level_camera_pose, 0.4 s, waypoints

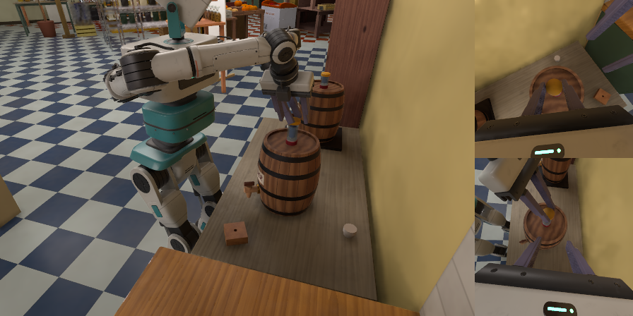R 166 366 789, 28 87 42, 90 -9 -42, 64. L 191 419 903, 43 84 -33, -61 0 -79, 43. Base. Camera 787, 0 54 84, 100 1 0
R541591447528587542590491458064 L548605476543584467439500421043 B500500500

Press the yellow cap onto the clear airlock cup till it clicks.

R542591447 L548609476543584467439500421031
